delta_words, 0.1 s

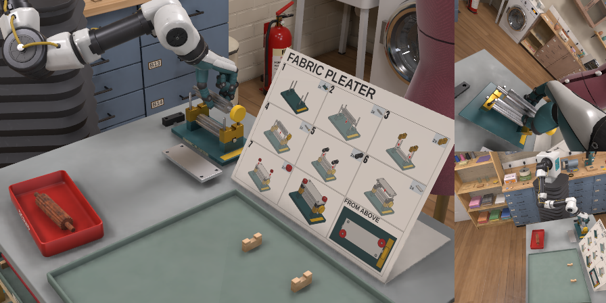R -25 672 1319, 6 99 -8, 78 0 62, 20, tips 16 29 124, 24 64 125, 7 65 125, -10 42 56, -22 41 51. Base. Camera 786, 0 52 85, 100 0 0

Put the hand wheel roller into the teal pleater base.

R left 1 down 17 tipaway 0 close 15t503528489i498486495m498485493r500500500l501499501
